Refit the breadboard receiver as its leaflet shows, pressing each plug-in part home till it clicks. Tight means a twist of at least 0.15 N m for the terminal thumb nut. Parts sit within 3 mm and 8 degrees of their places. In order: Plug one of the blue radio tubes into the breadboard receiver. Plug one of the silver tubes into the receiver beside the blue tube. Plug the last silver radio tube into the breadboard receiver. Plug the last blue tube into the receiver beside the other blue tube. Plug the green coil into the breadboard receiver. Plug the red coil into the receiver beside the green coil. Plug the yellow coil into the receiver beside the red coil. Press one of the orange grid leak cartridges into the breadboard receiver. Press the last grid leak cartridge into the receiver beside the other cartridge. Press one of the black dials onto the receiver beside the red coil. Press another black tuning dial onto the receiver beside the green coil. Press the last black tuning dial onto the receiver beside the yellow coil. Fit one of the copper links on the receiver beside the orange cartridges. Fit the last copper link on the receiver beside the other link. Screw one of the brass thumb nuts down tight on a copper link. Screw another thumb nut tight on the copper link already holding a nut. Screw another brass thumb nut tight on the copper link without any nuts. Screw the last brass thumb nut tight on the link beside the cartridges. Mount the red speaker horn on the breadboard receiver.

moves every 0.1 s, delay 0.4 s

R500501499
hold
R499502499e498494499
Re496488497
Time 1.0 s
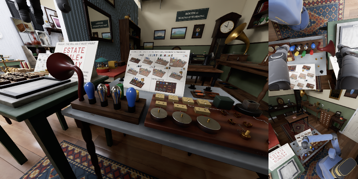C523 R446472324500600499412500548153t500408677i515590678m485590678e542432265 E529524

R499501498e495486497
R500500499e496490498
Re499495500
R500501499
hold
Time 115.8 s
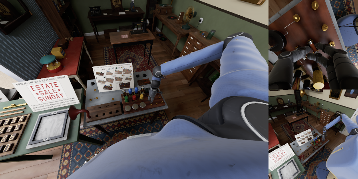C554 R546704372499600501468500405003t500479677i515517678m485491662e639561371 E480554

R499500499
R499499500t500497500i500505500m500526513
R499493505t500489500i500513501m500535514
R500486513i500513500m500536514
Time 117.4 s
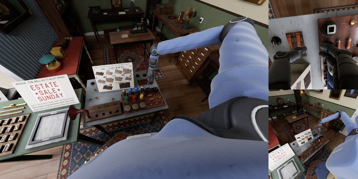C554 R543685420500600499512499401040t500468677i515531678m485530678e629547379 E480554

R492513553502483500500e453507517
R494516542502487499500
R497521526502491499500
R499524512502495500500
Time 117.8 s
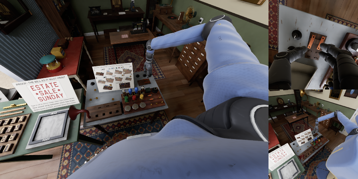C554 R539690449499600498547499412040t500468677i515531678m485530678e610549388 E480554

R500521502
R500514499
R500507498
R499504498
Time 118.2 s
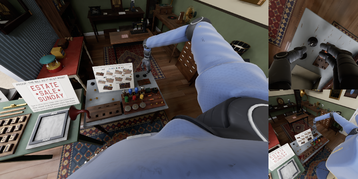C554 R536697468500600498565499424040t500468677i515531678m485530678e593553394 E480554

hold
hold
R500500498
hold
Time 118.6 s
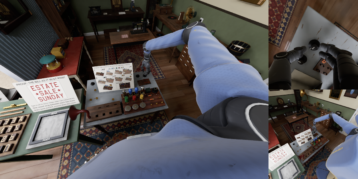C554 R536704469500600499566500425040t500468677i515531678m485530678e590557394 E480554

R500500499
hold
R499501498t500504500i500496500m500496500
R499509497t500505500m500495500
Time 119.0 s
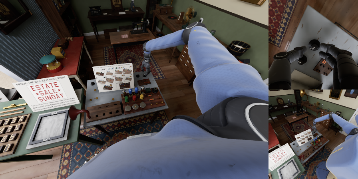C554 R536704469500600500566500425040t500468677i515531678m485530678e591557394 E480554

R500516496t500505500i500496500m500495500
R500517497t500505500i500496500m500495500
R500513498t500505500i500496500m500495500
R499507498t500505500i500496500m500495500
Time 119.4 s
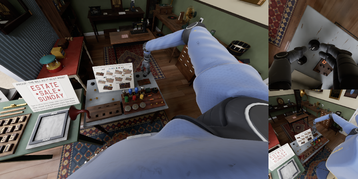C554 R536705469500600500566500425037t500470677i515529678m485529678e591558394 E480554

Rt500505500i500496500m500495500
Rt500505500i500496500m500495500
Rt500505500i500496500m500495500
Rt500500499i500495500m500500499
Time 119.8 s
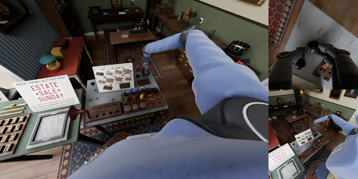C554 R536712468500600499566500425025t500476677i515524678m485523678e589562394 E480554

R500500499t500507497i500496499m500495498
Rt500520491i500486495m500485494
Rt500530485i500479491m500477491
Rt500524489i500483493m500482493
Ri500482493m500482493
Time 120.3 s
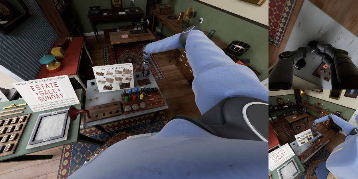C554 R536712468500600500566500425019t500479677i515521678m485519679e589562394 E480554

R500499499t500522490
R499493498
R497486495501501500500
R491480484501504500500
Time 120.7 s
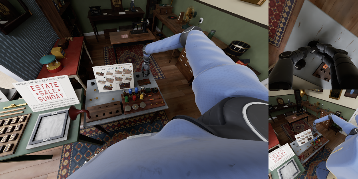C554 R536712468500600500566500425014t500482676i515520678m485517677e589562394 E480554

R486477471500507500500
R480471457499511500500
R478465450499514500500t500525488i500479491m500480492
R478463445499516499500t500528486i500477490m500477491
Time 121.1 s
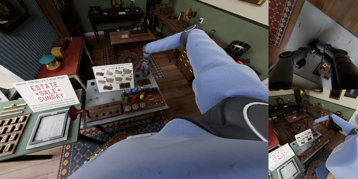C554 R536709467500600500565500424014t500482676i515520678m485517677e591560394 E480554

R480462444499518499500t500531484i500474488m500475489e519483494
R482464442499519500500
R485465441499520500500
R487467439498521500500
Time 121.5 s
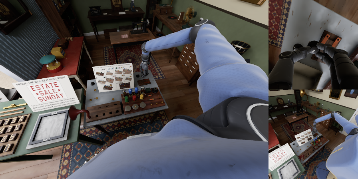C554 R529697452499600501553501415014t500482676i515520678m485517677e601553391 E480554

R489470438498521500500e514488493
R490475435498521500500
R491481433498521499500
R491489431498521499500
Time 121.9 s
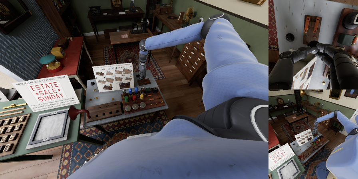C554 R522681428500600502528502404014t500482676i515520678m485517678e611547388 E480554

R491497430499521500500e499503500
R490507431499520500500
R487514433498519500500
R484522435498518499500e475522511
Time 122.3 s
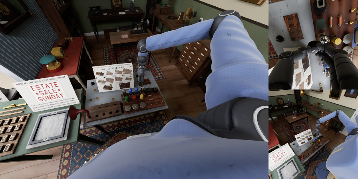C554 R518669402500600501498501400014t500482676i515520678m485517678e617543385 E480554

R481526440499516500500e469523512
R482530449499513500500e469527510
R485532461499510500500e475529507
R491531476499507500500e485524503
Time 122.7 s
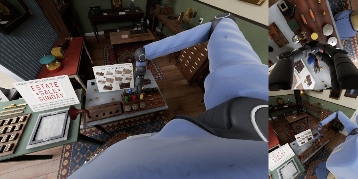C554 R514671373500600501468501405014t500482676i515520678m485517678e613548387 E480554

R496528488500504500500
R499521496500502501500
R499514498
R500507499
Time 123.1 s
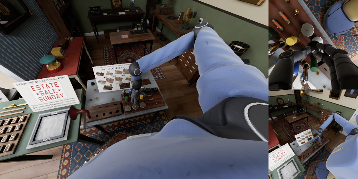C554 R508683352500600500450500413014t500482676i515520678m485517678e598559392 E480554

R499503499
R499501499
R499501499
hold
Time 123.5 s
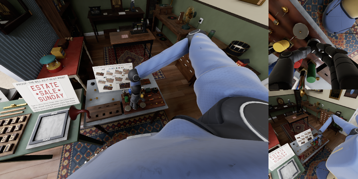C554 R507693349500600500446500416014t500482676i515520678m485517678e596566392 E480554

hold
hold
R499501499499500500500
R499503500497501501500
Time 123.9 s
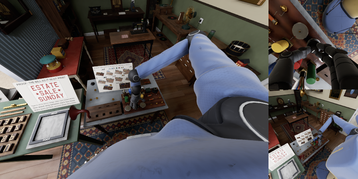C554 R507694349500600500447500415014t500482676i515520678m485517678e596567392 E480554

R499505501497501502500
R500506501
R500506499
R499506498
